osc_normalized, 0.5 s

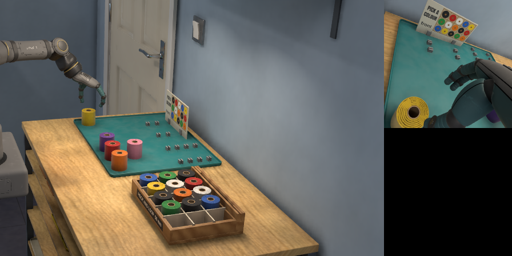R 471 404 97, 12 16 -98, 81 -59 0, 58, tips 13 4 105, 18 75 105, 3 75 106. Base. Camera -61 -1634 803, 38 85 -35, 92 -39 7

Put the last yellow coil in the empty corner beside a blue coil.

[-0.016, 0.077, -0.072, 0.011, 0.000, 0.009, -0.45, 0.000, 0.000, 0.000, 0.000, 0.000, 0.000, 0.000, 0.000, 0.000, 0.000, 0.000, 0.000]
